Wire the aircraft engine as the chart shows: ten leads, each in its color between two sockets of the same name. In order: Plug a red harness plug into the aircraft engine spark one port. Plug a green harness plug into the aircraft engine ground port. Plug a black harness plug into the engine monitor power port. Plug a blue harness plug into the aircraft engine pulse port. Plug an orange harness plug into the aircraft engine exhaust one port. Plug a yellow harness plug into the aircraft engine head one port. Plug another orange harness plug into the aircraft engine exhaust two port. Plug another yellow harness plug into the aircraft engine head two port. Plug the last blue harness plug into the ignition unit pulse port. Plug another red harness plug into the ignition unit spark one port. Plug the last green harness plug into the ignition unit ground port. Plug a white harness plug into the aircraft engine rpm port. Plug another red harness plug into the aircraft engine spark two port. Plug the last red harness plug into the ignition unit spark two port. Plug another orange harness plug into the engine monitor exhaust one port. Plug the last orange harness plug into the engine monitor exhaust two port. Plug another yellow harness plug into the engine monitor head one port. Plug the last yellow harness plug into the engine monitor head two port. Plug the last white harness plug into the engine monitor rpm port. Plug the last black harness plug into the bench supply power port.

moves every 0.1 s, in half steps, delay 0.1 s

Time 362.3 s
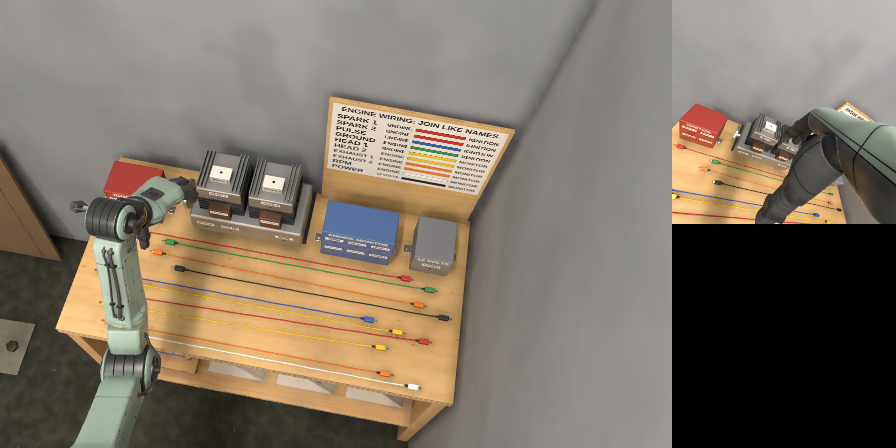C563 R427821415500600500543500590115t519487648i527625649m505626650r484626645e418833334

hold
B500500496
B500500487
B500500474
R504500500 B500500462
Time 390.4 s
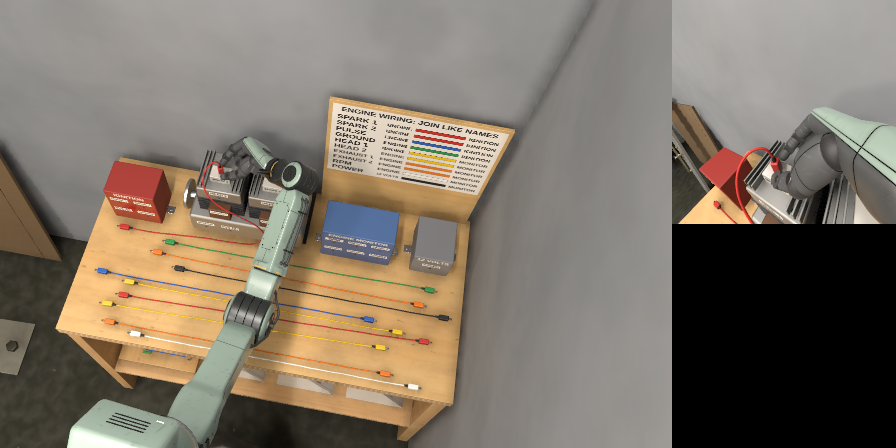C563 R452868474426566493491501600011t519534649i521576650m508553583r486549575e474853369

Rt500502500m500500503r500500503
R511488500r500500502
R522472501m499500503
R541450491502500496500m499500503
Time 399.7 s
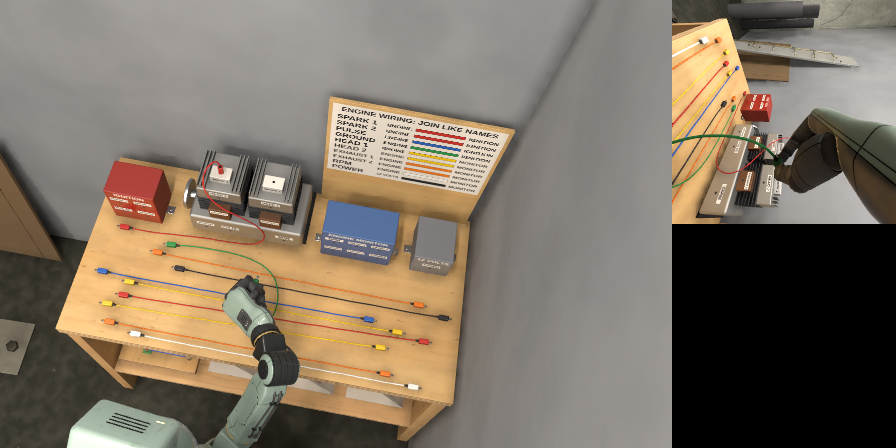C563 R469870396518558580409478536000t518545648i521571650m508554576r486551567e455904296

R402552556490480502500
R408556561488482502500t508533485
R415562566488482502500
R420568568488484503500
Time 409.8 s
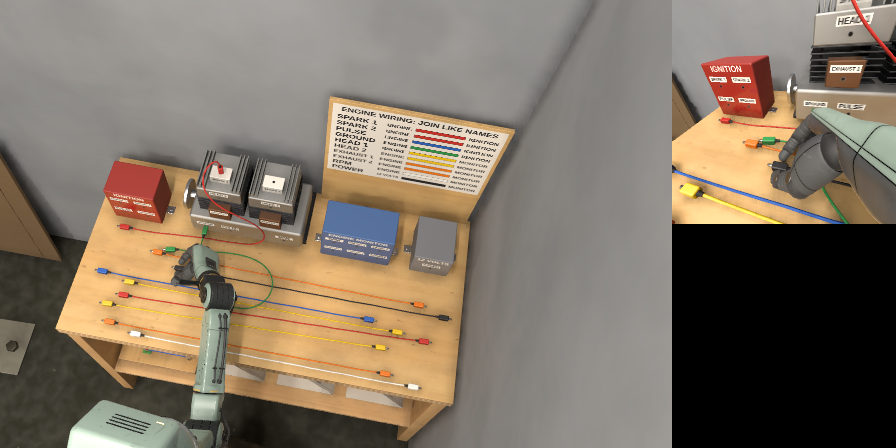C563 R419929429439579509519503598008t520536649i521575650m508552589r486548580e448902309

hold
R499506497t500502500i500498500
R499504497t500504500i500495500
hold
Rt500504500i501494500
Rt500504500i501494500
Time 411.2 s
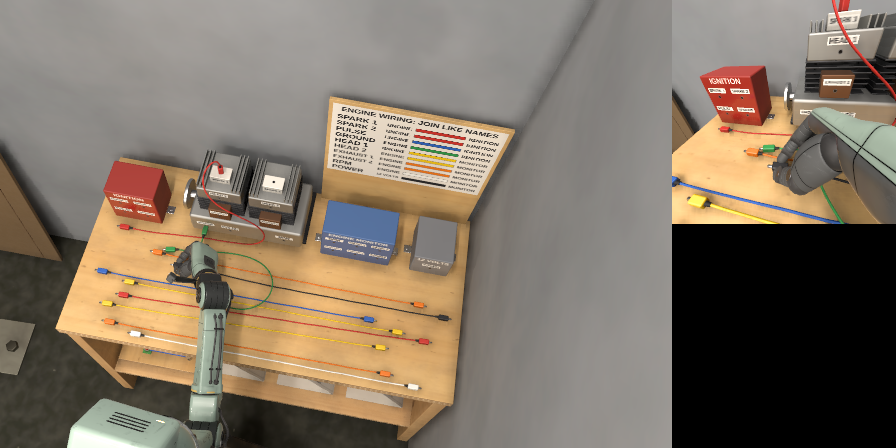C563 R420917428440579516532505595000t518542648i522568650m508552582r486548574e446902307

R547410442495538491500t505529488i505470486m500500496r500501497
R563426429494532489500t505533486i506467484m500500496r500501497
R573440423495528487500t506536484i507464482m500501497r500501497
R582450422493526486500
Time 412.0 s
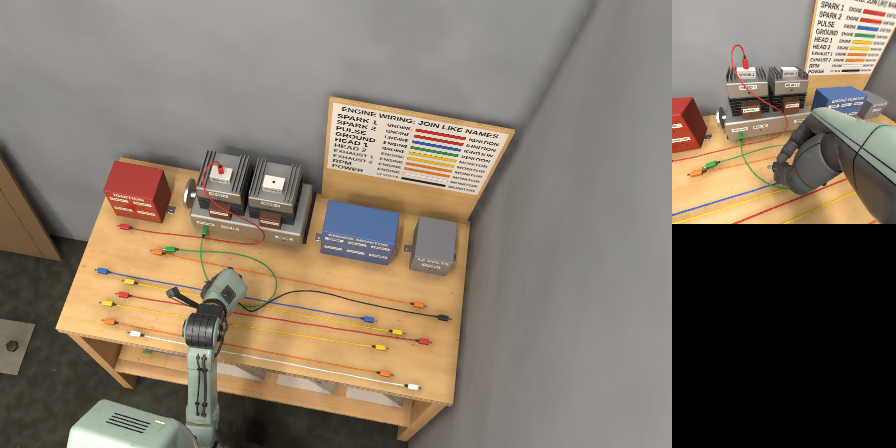C563 R453889399465587534572501570000t517543648i522568650m508554576r486552567e448904298

R612480453495522491500
R616490463497520497500
R620498474499520497500
R623508483498524499500
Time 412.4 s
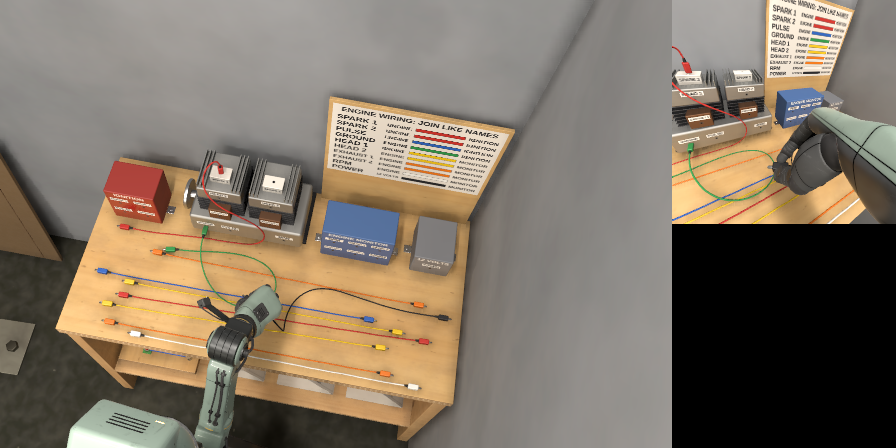C563 R478886390474589537582500557000t517543648i522568650m508554576r486552567e452904298

R622516494500528500500
R621528507504534502500
R617536516505538504500
R612544524506540507500
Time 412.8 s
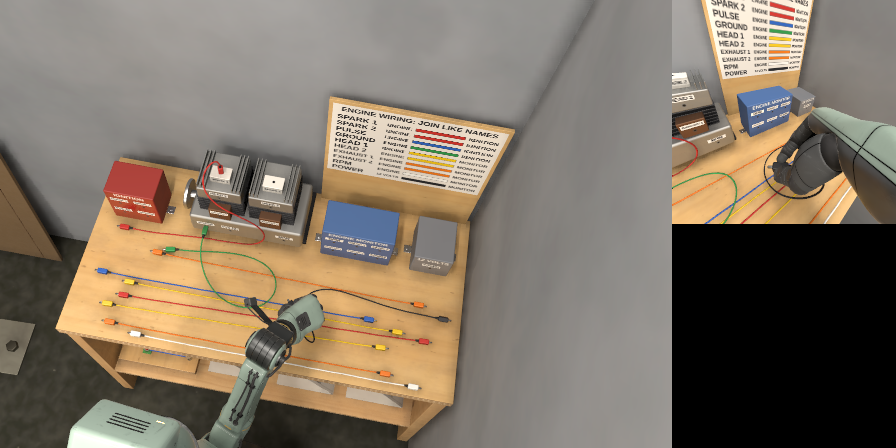C563 R505890390480588544593502537000t517543648i522568650m508554576r486552567e457903301

R608550534508544508500t508535484
R603554540508546506500
R599560543508546506500
R595562548509548508500
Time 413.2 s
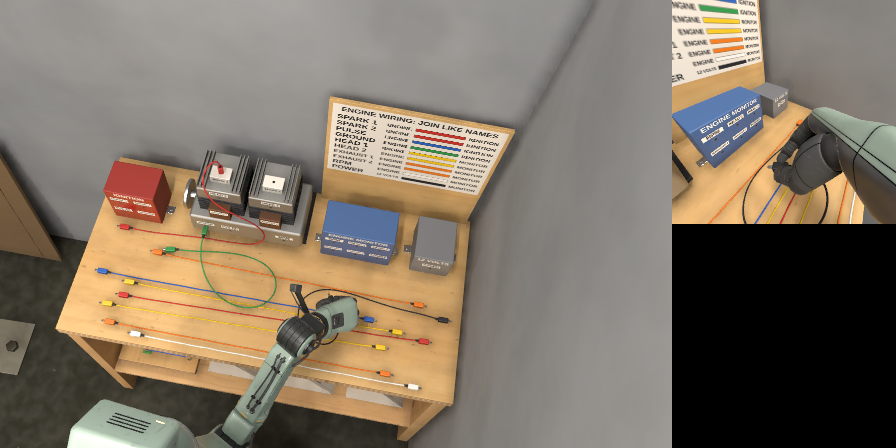C563 R529901398490584553600508506000t517543648i522568651m508554576r486552567e463901306

R591564552509548508500
R579562560508542508500
R565558567507534505500
R543546567506522502500
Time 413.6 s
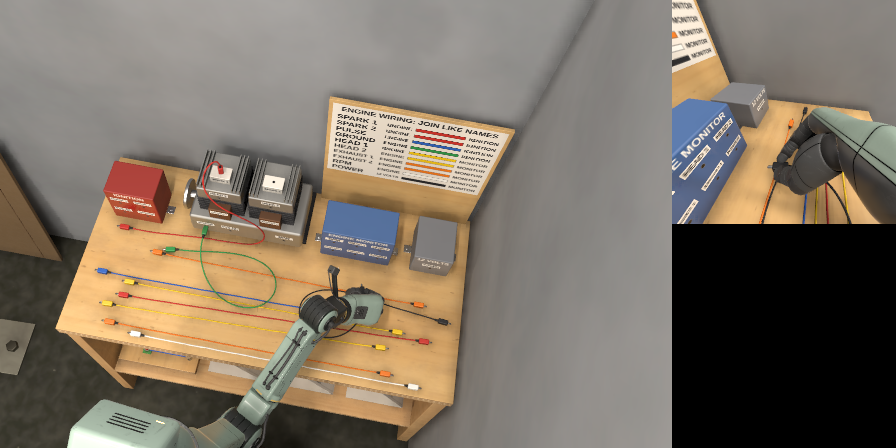C563 R548915411502580560595516475000t517543648i522568651m508554576r486552567e470896318

R522534560502510501500
R511518546
R505506533
R504502526
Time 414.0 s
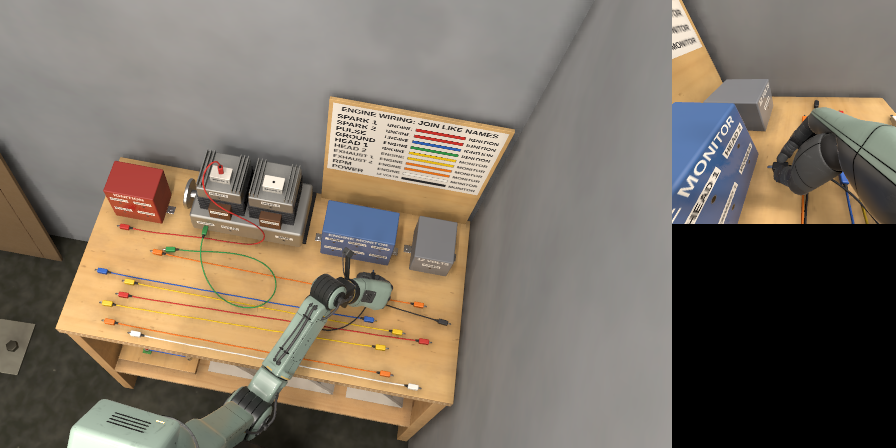C563 R553921423505580560593518468000t517543648i522568651m508554576r486552567e474892326

R504502521t508530488i505469486
Rt507523492i503476490m500500498r500501499
R501500503t506516495i502482494
Rm500500499
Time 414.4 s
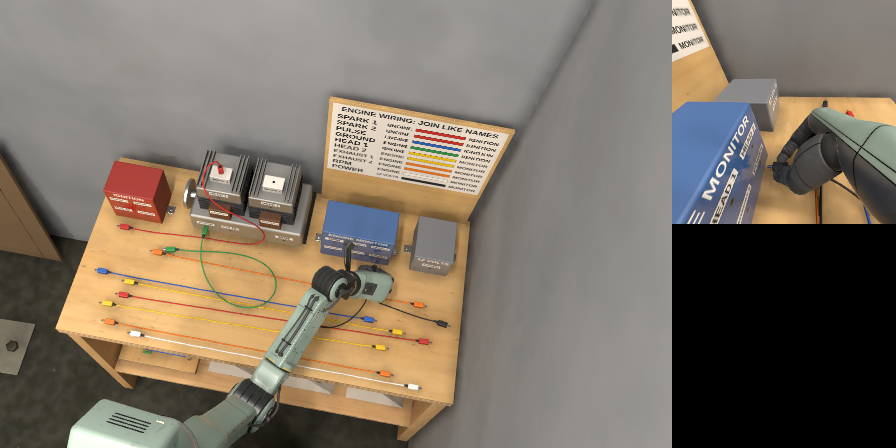C563 R554921427506580560593517468000t519542648i521569651m508554574r486552567e475891328

Ri503482493m500500501r500499500
hold
hold
R502498505503504499500
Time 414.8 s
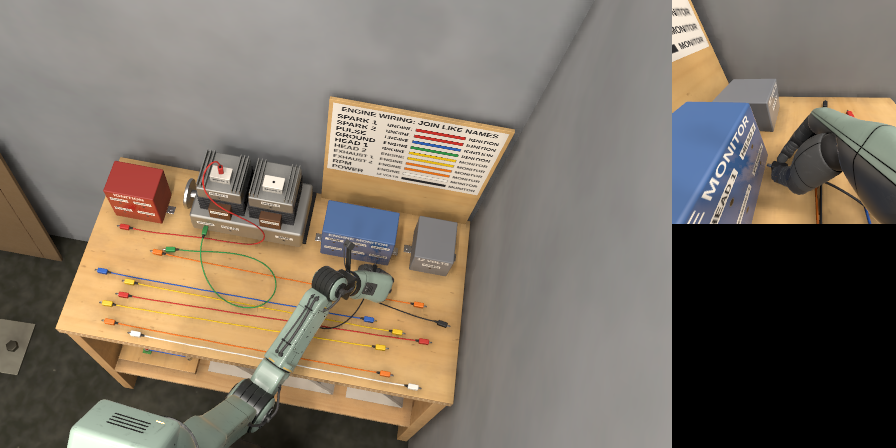C563 R554921427506580560593517468001t521542649i521569651m508554575r486552566e475891328

R506498511
R505500513503502499500t501517494r500500501
R503500514
R503498514
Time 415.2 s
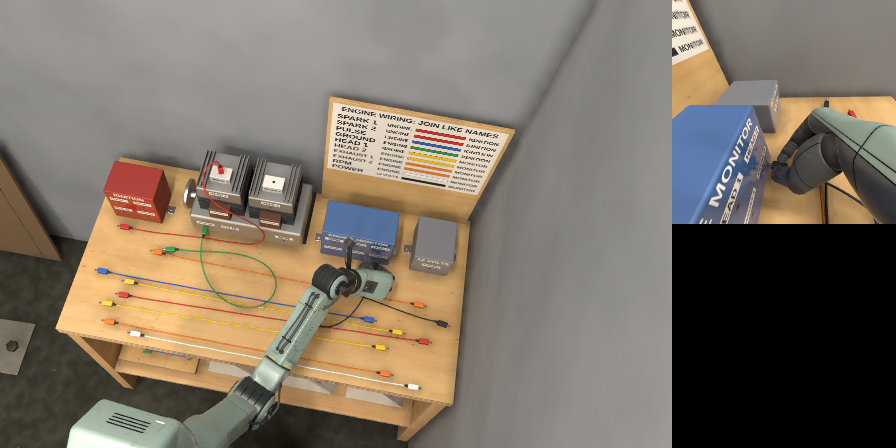C563 R555921429508578562593517467001t520542649i521569651m508554575r486552567e475889330

R502498512
hold
R500500504t504521493i504478492m500500501
Rt504524491i505475489
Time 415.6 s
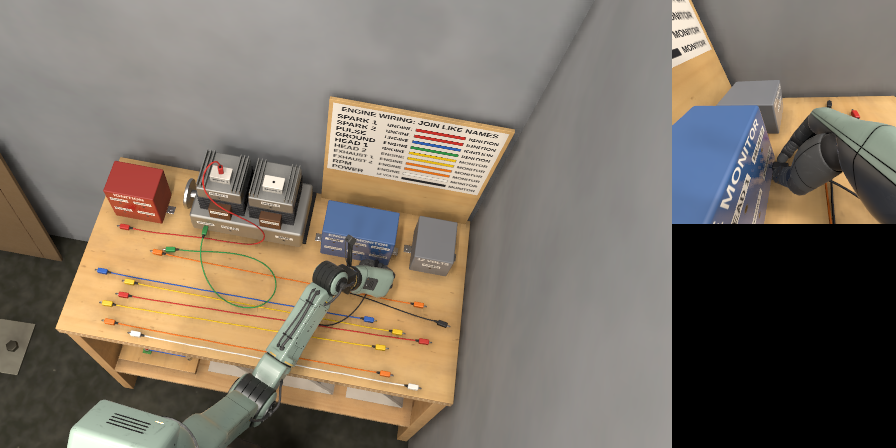C563 R555921431508578562593517467001t519542648i521569651m508554575r486552567e476889331

Rt504528489i505471487
Rt505531487i506468485
R498500504500502500500t506536484i507464481
R497500507503504499500
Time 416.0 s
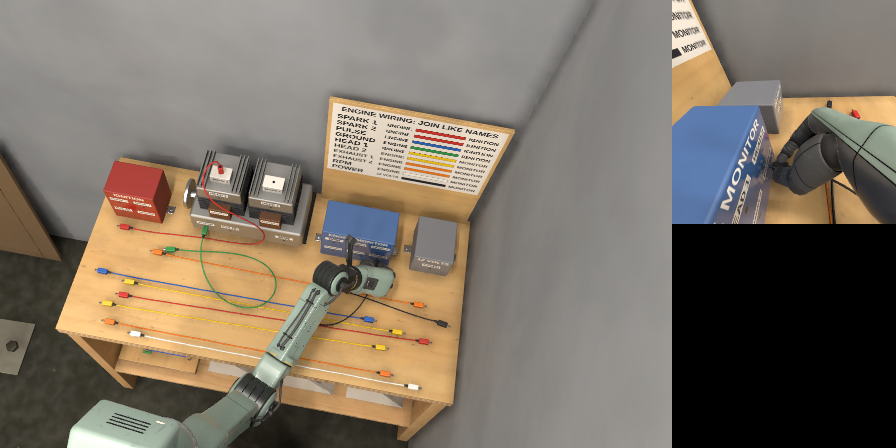C563 R556921431508578562593517466000t518543648i523568651m508554576r486552567e476888331

R497502512504506500500
R498502514
R499500517
R500502520
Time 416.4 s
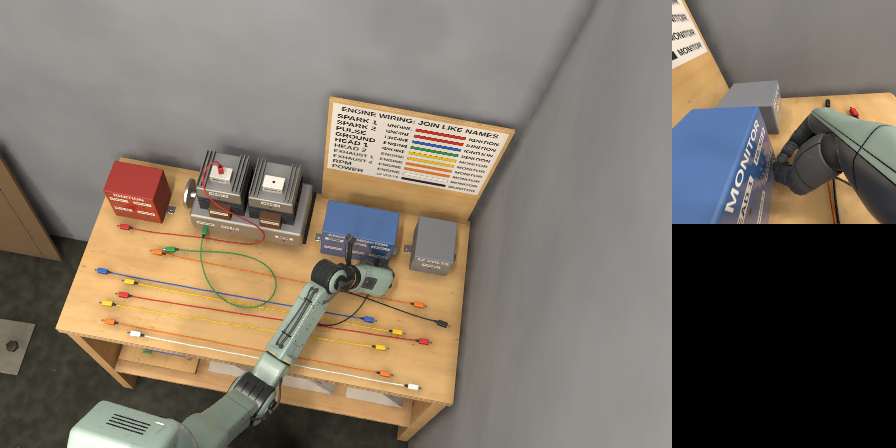C563 R556921432510577562591518463000t516543648i522569651m508554576r486552567e476888332

R499502522
Rt510534485
hold
R496502505
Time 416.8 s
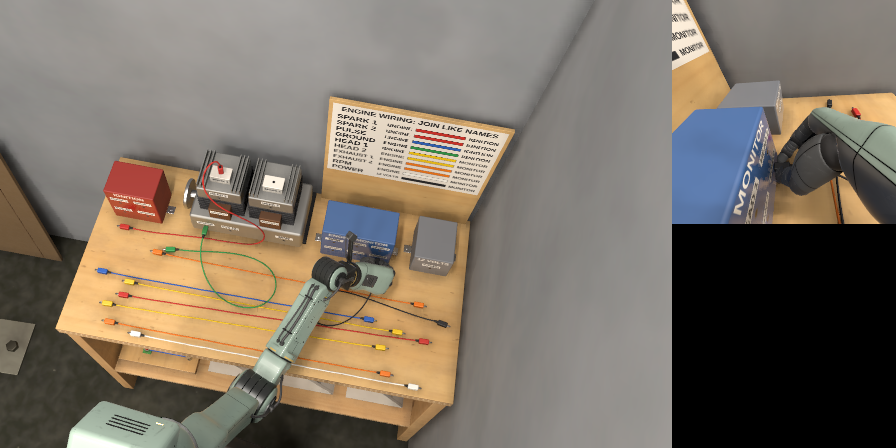C563 R556921433510578562591518463000t515544648i522569651m508554576r486552567e476887333

R494502498
hold
R496500500
hold
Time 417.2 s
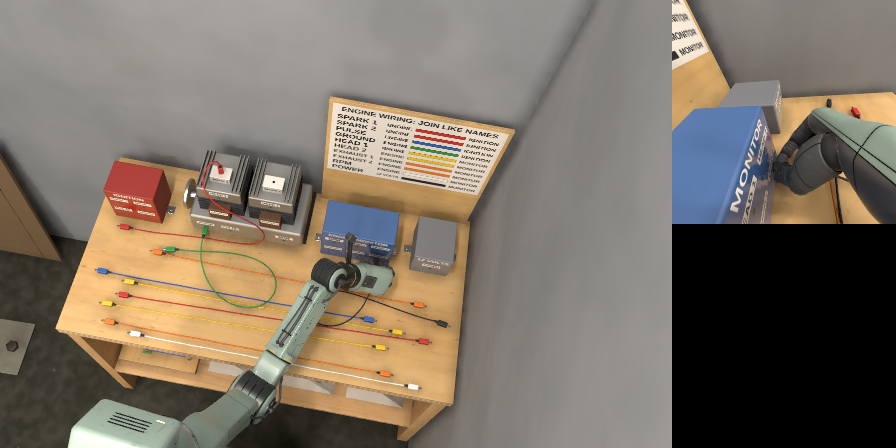C563 R556921432510577563591518463000t517543648i522569651m508554576r486552567e476888332

hold
R500500500500500500500
hold
hold
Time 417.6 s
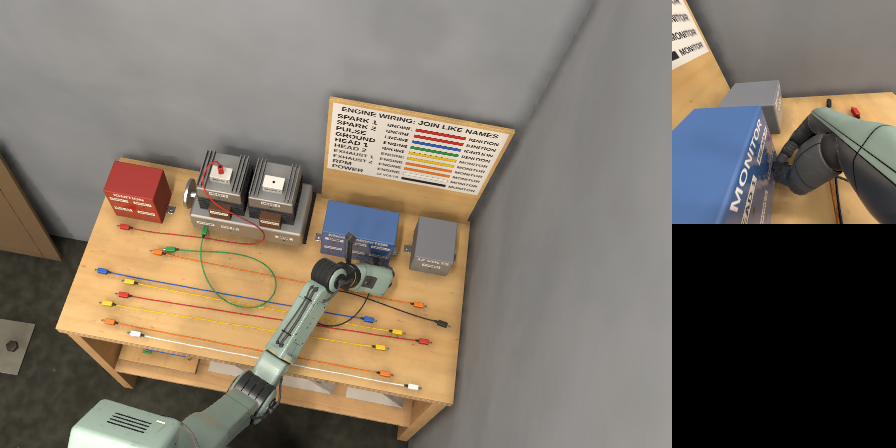C563 R556921432511577563591517463000t518543648i522568650m508554576r486552567e476888332

hold
Rt508530488i505469486
Rt503513496i501486495
Rt500499500i500501500
hold
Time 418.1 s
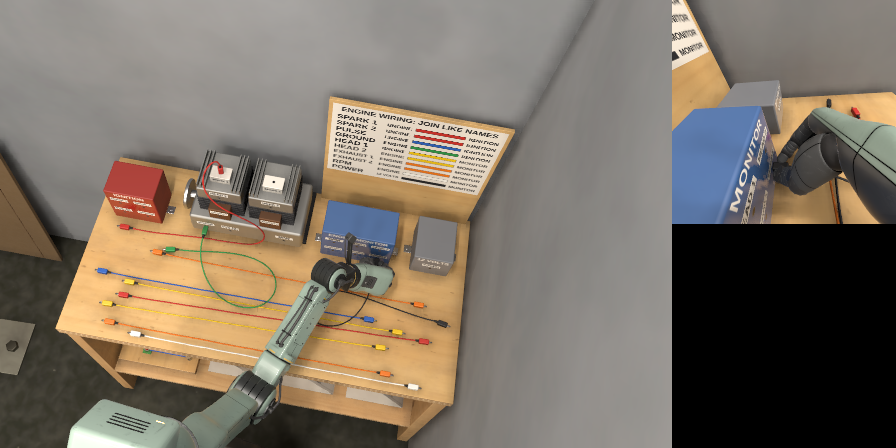C563 R556921432510577563591517463001t517541648i521569651m508554576r486552567e476888332

Ri501500500
Rt500500499i500500499
Rt500499500i500501500
Rt501495500i499506499m500500502r500499502
Rt502494500i499507499m500498505r500498506
